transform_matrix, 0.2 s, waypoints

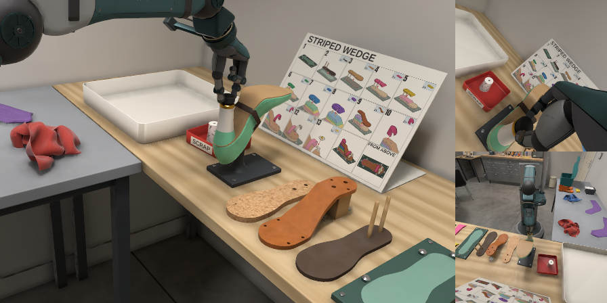R 769 -74 1003, 0 0 -100, 99 -13 0, 15, tips 16 25 124, 15 65 125, 7 45 63. Camera -38 -565 1326, 77 46 -44, 54 -84 8
matrix: 0.126 0.992 0.002 0.769 0.992 -0.126 0.000 -0.074 0.001 0.002 -1.000 1.003; gripper: 0.015; thumb: 0.016 0.025 0.124; index: 0.015 0.065 0.125; middle: 0.007 0.045 0.063

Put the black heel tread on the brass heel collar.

matrix: 0.127 0.992 0.002 0.769 0.992 -0.127 -0.001 -0.074 -0.001 0.002 -1.000 1.003; gripper: 0.017; thumb: 0.016 0.022 0.124; index: 0.016 0.067 0.125; middle: 0.007 0.045 0.062
